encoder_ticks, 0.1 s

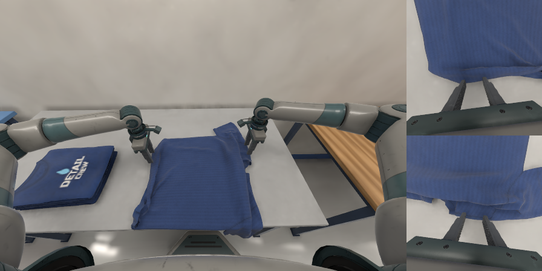R joints 83 45 -100 107 81 -77 -28, 573 -243 842, 0 0 -100, 100 2 0, 50. L joints 75 52 -90 117 76 -83 -18, 521 268 844, 0 0 -100, -99 -12 0, 50. Torso joints 711. Base. Head 0 48. Camera 134 0 1434, 67 0 -75, 0 -100 0
2992,2563,914,3264,2966,1169,1729,50,2899,2642,1025,3376,2913,1098,1848,50,711,0,0,2048,2048,2594

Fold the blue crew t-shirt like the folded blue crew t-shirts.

2978,2559,906,3255,2952,1184,1730,50,2883,2641,1020,3372,2897,1110,1858,50,711,0,0,2048,2048,2592
